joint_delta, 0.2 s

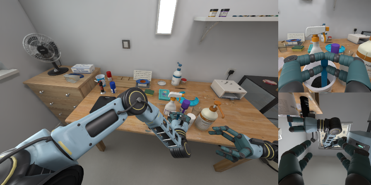R joints 56 68 -77 85 -9 83 -20, 422 -205 217, -17 98 0, -98 -17 0, 66, tips 19 -41 131, 19 41 131, -19 41 131, -19 -42 131. L joints 92 -14 -135 85 -162 93 46, 565 -53 153, 99 8 -9, 8 -100 0, 0, tips 19 6 107, 19 -6 106, -19 -12 109, -19 11 109. Torso joints 658. Base. Head 23 39. Camera 132 30 619, 71 30 -63, 39 -92 0

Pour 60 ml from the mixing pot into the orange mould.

R500500500502500499500501t500499500r500500500 L506522489488489464504500t500502501i500498501m500502499r500498499 B500500500 E500500
